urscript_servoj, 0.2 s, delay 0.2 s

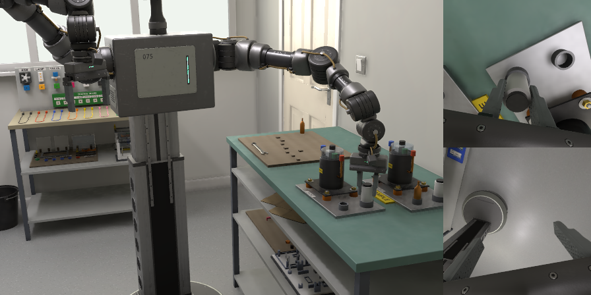R joints -28 139 49 131 -65 36 141, 389 -301 392, 0 0 -100, 50 -87 0, 110. L joints 89 40 -126 53 -59 20 64, 594 514 60, 0 0 -100, -71 -71 0, 34. Torso joints 832. Base. Camera 1866 -472 666, -90 35 -28, 37 93 -3
servoj([-0.4906, 2.4298, 0.8533, 2.2825, -1.1353, 0.6254, 2.4692]) # right
rq_move(0) # right
servoj([1.5476, 0.6982, -2.1943, 0.9183, -1.0324, 0.3537, 1.1115]) # left
rq_move(176) # left
set_torso([0.832])
set_base([0.000, 0.000, 0.0000])

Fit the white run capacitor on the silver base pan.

servoj([-0.4954, 2.4353, 0.8535, 2.2761, -1.1342, 0.6256, 2.4678]) # right
servoj([1.5178, 0.6794, -2.1966, 0.8762, -1.0145, 0.3682, 1.1020]) # left
rq_move(188) # left
set_base([0.000, 0.000, -0.0002])
